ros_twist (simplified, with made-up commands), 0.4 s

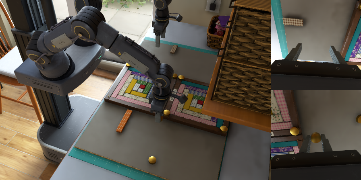R 597 -224 828, 0 -1 -100, 0 -100 1, 29. L 447 241 867, 0 0 -100, 0 -100 0, 79. Camera 785 -949 1716, -27 66 -70, 93 37 -1

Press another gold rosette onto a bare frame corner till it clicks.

right_twist: {linear: {x: -0.037, y: 0.147, z: 0.002}, angular: {x: 0.00, y: 0.00, z: 0.00}}
right_gripper: {position: 0.000}
left_twist: {linear: {x: 0.000, y: 0.001, z: 0.000}, angular: {x: 0.00, y: 0.00, z: 0.00}}
left_gripper: {position: 0.079}
